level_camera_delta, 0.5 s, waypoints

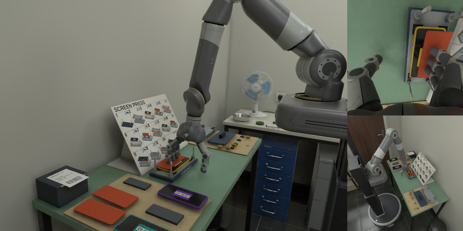R 67 435 945, -9 100 5, -86 -10 50, 120, tips 0 -73 176, 30 70 178, 0 70 178, -30 70 178. Base. Camera 481, 0 24 97, 100 -2 0

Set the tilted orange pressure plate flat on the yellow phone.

R513501491499500499499t500500500i500500500m500500501r500499501 B500500500
